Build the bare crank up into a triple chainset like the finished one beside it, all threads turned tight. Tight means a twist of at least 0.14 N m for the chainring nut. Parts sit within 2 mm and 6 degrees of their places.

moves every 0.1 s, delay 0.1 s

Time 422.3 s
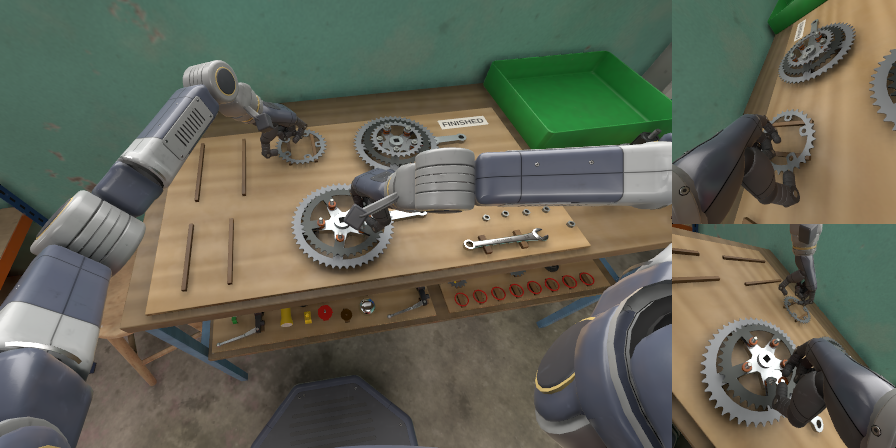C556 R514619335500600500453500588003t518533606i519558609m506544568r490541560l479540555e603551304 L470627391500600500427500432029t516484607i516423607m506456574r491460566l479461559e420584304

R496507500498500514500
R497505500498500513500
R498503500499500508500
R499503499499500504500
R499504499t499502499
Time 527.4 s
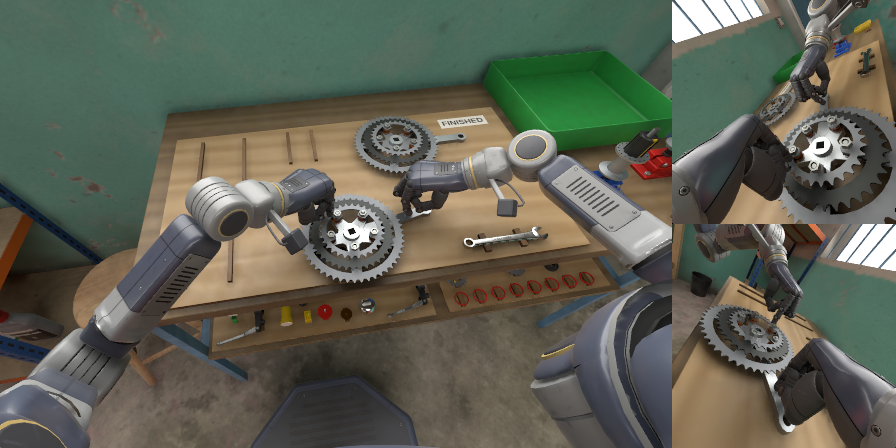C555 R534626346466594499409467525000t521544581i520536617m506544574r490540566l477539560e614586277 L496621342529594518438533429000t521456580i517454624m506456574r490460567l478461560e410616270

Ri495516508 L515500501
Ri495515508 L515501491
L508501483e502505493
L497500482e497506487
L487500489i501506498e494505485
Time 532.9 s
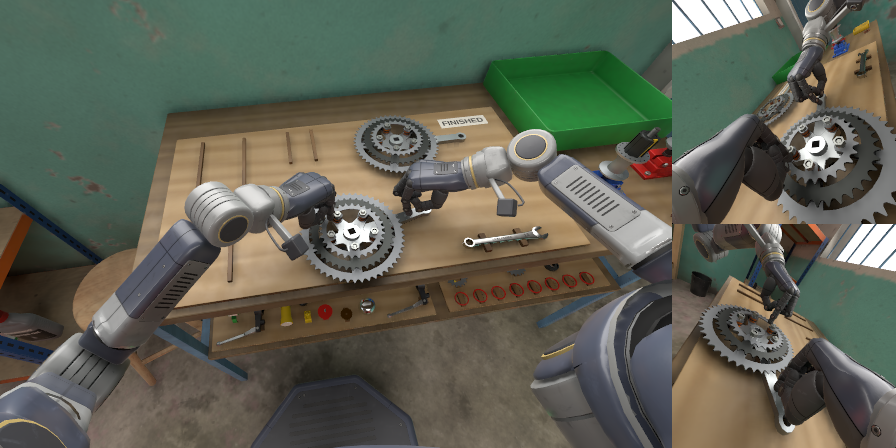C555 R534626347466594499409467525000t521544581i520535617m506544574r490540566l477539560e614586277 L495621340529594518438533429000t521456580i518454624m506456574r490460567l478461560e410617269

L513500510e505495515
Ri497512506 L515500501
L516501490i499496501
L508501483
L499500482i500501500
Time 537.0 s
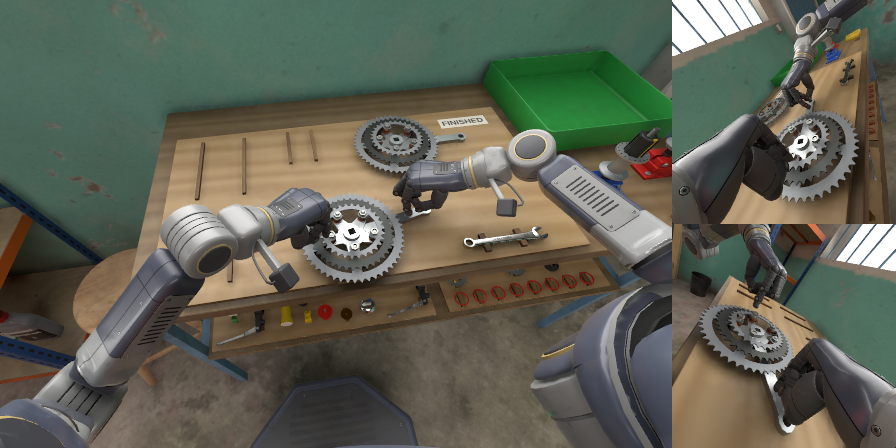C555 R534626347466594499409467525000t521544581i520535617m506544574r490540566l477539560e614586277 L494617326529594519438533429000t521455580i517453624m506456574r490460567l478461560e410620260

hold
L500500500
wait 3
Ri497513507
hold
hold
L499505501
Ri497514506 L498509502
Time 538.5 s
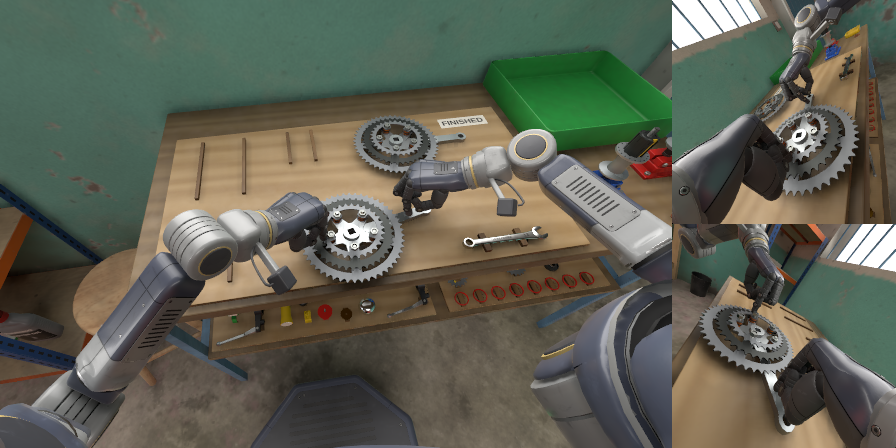C555 R534626347466594499409467525000t521544581i520535618m506544574r490540566l477539560e614586277 L492621328529594518438533429000t521456580i517453624m506456574r490460567l478461560e410621257

L512500510
Ri496516507 L514500501
L513500491
Ri496517507 L506500484
L497501483
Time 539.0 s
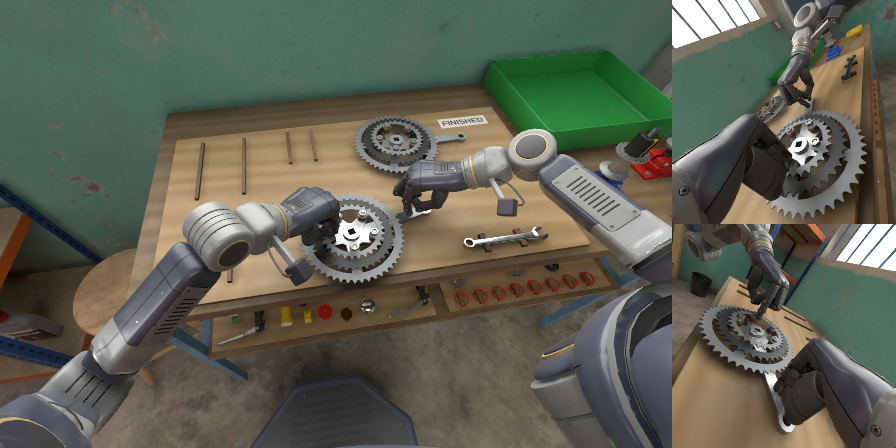C555 R534626346466594499409467525000t521544581i520535618m506544574r490540566l477539560e614586277 L498621329529594518438533429000t521455580i517449625m506456574r490460567l478461560e412620263

Ri496517507 L487501489
L481500499i501505499
L484500510i500502499
L491501517
Ri496515507 L503500515i500499500
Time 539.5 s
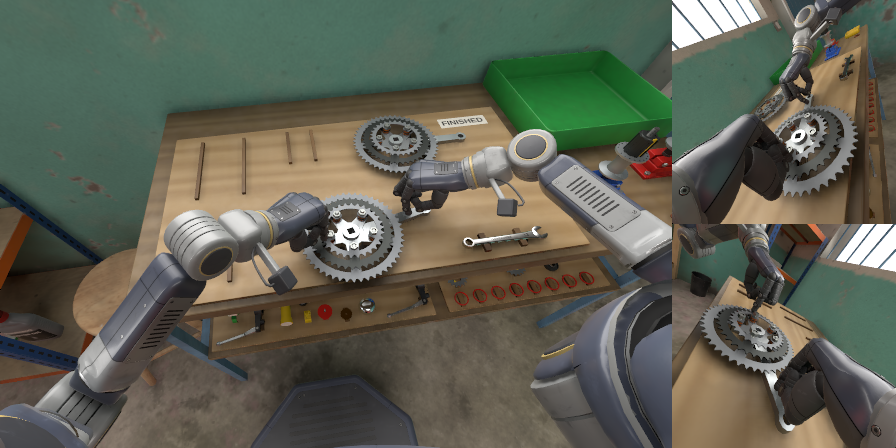C555 R534626347466594499409467525000t521544581i520537618m506544574r490540566l477539560e614586277 L493621328529594518438533429000t521455580i518454624m506456574r490460567l478461560e411622257

Ri496514507 L512500510i500499500
L515500500
Ri497513507 L514500490i500498501
L507500484i500500501e503505491
L497500483i500502500e500505484
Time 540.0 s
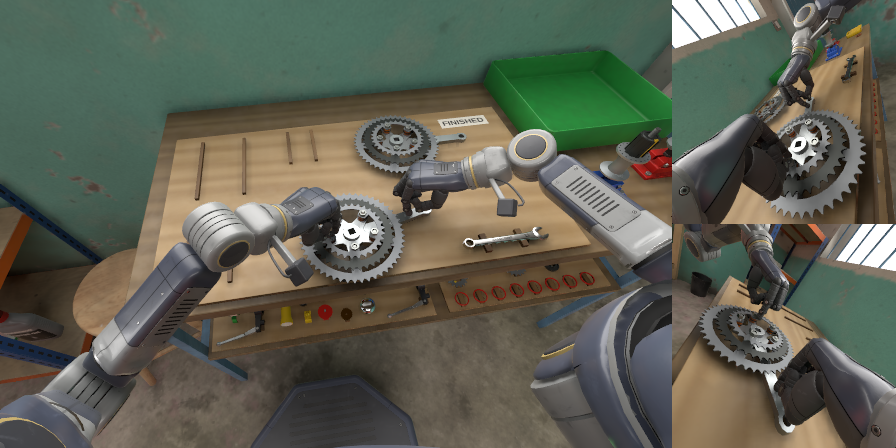C555 R534626346466594499409467525000t521544581i520535617m506544574r490540566l477539560e614586277 L498621329529594518438533429000t521455580i517448626m506456574r490460567l478461560e412621262

L488501489i500503499e496504483
Ri497513506 L482501499i500505498
L484500510i500504499
L490501518i500503499
L504501515i500499501
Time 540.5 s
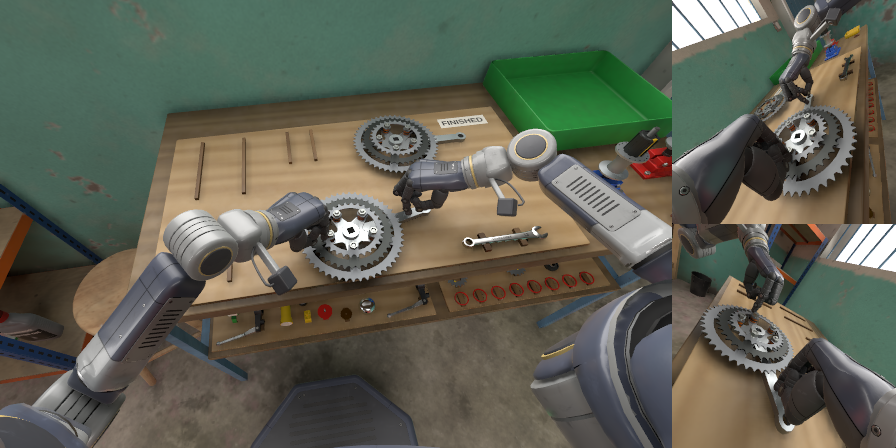C555 R534626347466594499409467525000t521544581i520536618m506544574r490540566l477539560e614586277 L493620328529594518438533429000t521455580i518454624m506456574r490460567l478461560e410621257

L512501510i500499500
Ri497513507 L515500501
L515500490
L508500483i500498501
L498500481i500499500
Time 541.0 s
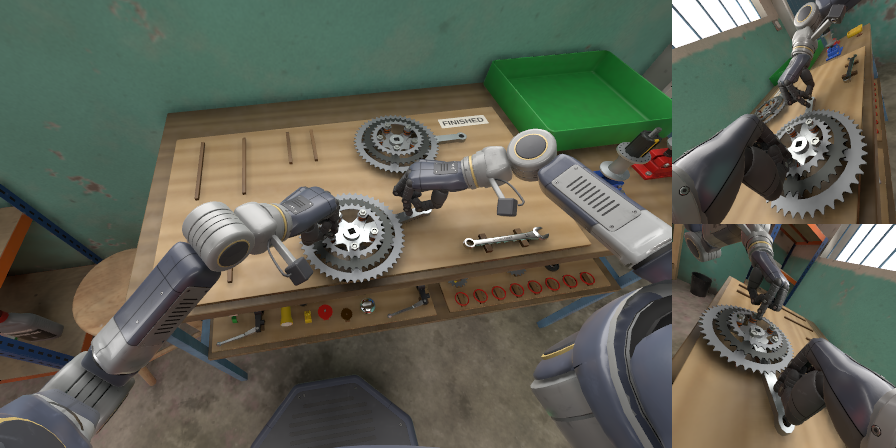C555 R534626346466594499409467525000t521544581i520535617m506544574r490540566l477539560e614586277 L498621329529594518438533429000t521456580i517450625m506456574r490460567l478461560e412620263

L487501489i500501500
Ri497513506 L482501499i500502499
Ri497513506 L485500510
Ri497514506 L491500517
L503501515
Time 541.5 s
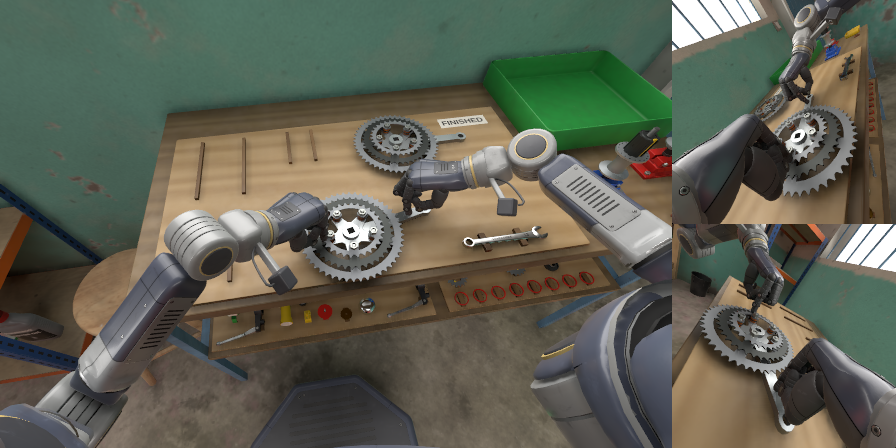C555 R534626347466594499409467525000t521544581i520535618m506544574r490540566l477539560e614586277 L493621328529594518438533429000t521456580i518454624m506456574r490460567l478461560e411622257

L512501510i500498501e501495516
Ri496515507 L515500500e504498510
L515500490i500498501e507503501
Ri496516507 L508500483i500499500e506507490
L497500482i500503499e502507483
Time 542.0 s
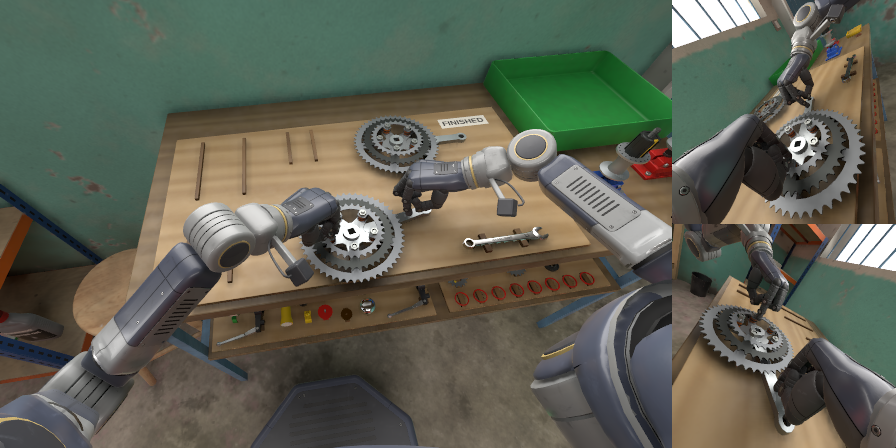C555 R534626346466594499409467525000t521544581i520535618m506544574r490540566l477539560e614586277 L498621329529594518438533429000t521455580i517449626m506456574r490460567l478461560e412620263

L487500490i500503499
L483501500i500505498
L485501510i500503499
Ri497513506 L491500516i500501500
L497500511
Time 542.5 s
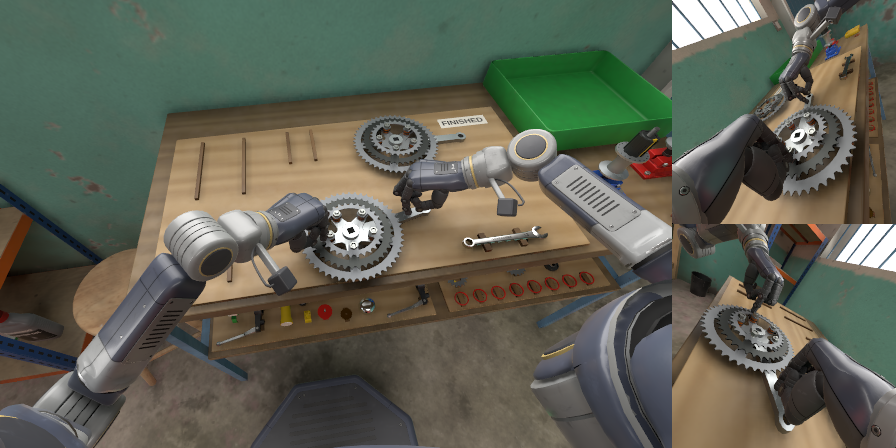C555 R534626347466594499409467525000t521544581i520537618m506544574r490540566l477539560e614586277 L492621328529594518438533429000t521455580i517454624m506456574r490460567l478461560e410621257

Ri497512507 Li500499500
Ri497512507 Li500499500
Ri497512506
Ri497512505 L501500501
Ri497513505 L507500505i500498501
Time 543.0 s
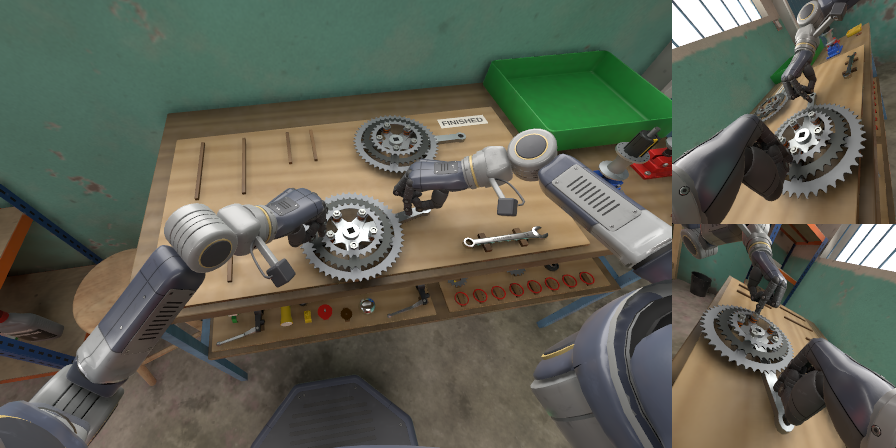C555 R534626347466594499409467525000t521544581i520536618m506544574r490540566l477539560e614586277 L492621330529594518438533429000t521456580i518454624m506456574r490460567l478461560e409620259

Ri497514506 L513501507
L515501500i500498501
L515500490i499497501
Ri497514507 L508500483
Ri497513507 L497500482
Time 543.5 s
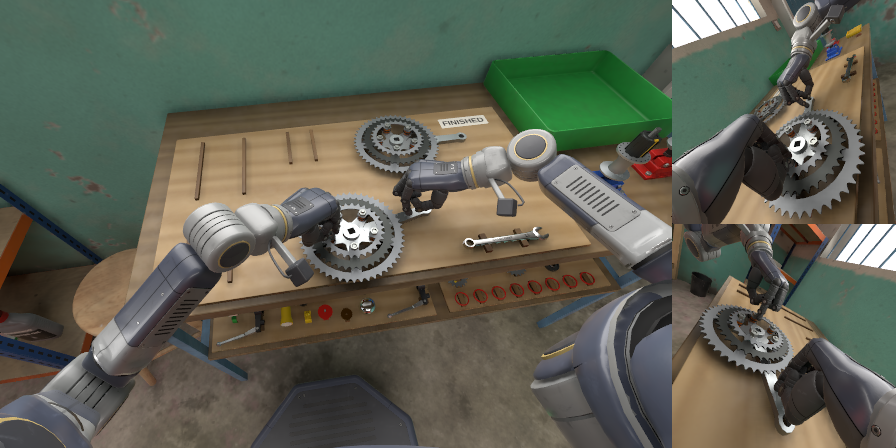C555 R534626346466594499409467525000t521544581i520536617m506544574r490540566l477539560e614586277 L498621329529594518438533429000t521455580i517449626m506456574r490460567l478461560e412620262

L487500490
Ri497511506 L483500500i500503499e491498489
Ri497510506 L485500511i500502499e490494501
L492501516e493494510
Ri497510505 L504501514i500499500e498495516
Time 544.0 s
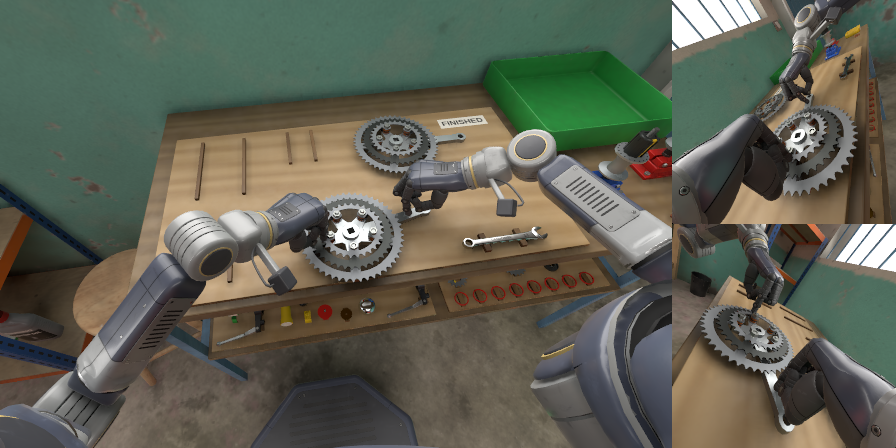C555 R534626347466594499409467525000t521544581i520535618m506544574r490540566l477539560e614586277 L492621328529594518438533429000t521455580i517454624m506456574r490460567l478461560e410621257

L513500510i500499500
L516500501i500498501
Ri497513506 L516500491i499496502
L509500483i500498501
L497500482i500504499
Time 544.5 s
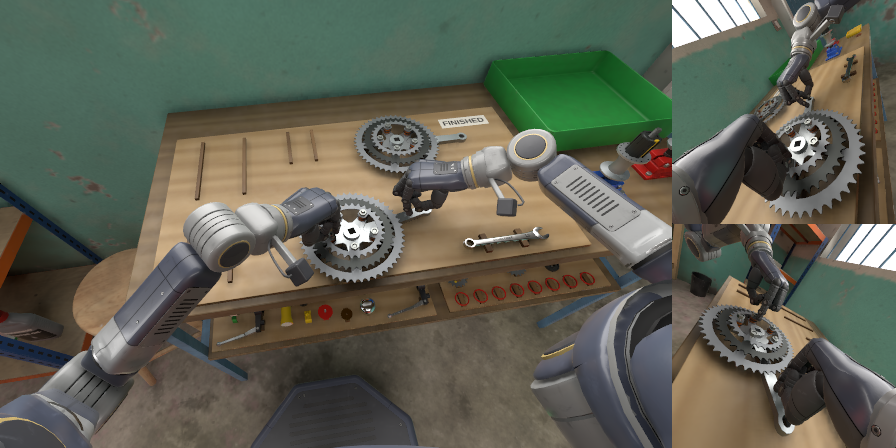C555 R534626346466594499409467525000t521544581i520535617m506544574r490540566l477539560e614586277 L498621329529594518437533429000t521455580i517448626m506456574r490460567l478461560e412620263

L487500490
Ri497512506 L482500500i500504499
L486501510
L494501516i500501500
Ri497512506 L505500515i500499500
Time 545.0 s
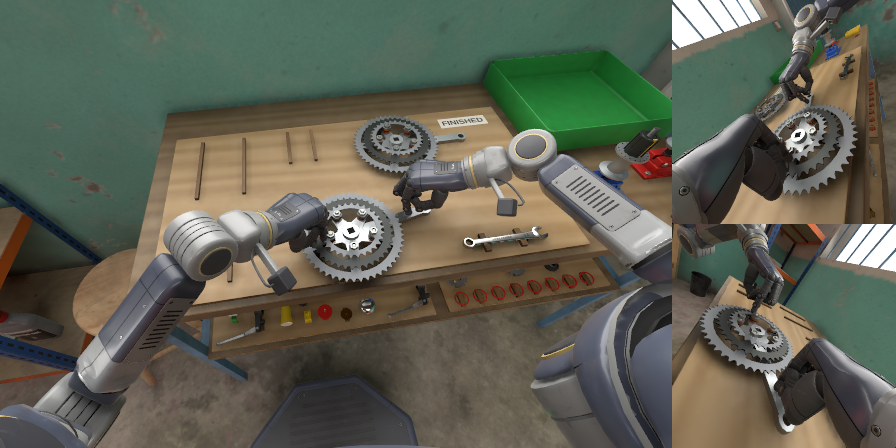C555 R534626347466594499409467525000t521544581i520536618m506544574r490540566l477539560e614586277 L492621328529594518438533429000t521456580i517453624m506456574r490460567l478461560e410621257

L513500510
L516500500i500498501
L516500490
L509500483i500500501
L497500482i500502499e500505483
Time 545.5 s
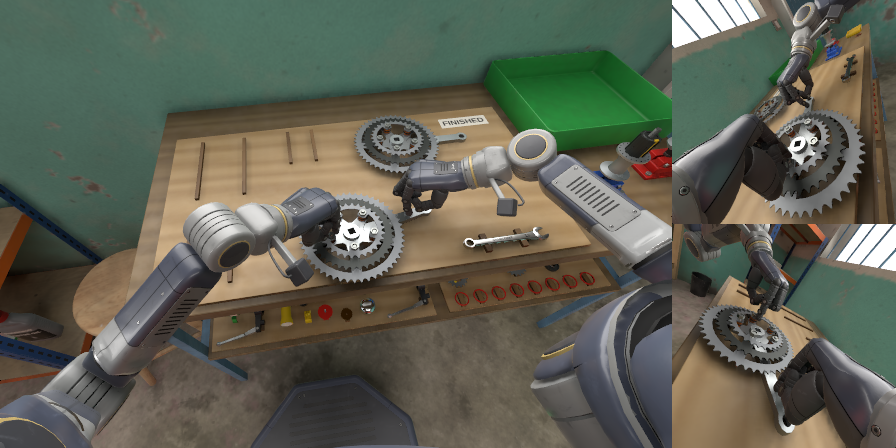C555 R534626346466594499409467525000t521544581i520535617m506544574r490540566l477539560e614586277 L498621329529594518437533429000t521455580i517449626m506456574r490460567l478461560e412620262

L487501490i500503499
L482501500
L487500509
L493500515
L498500511
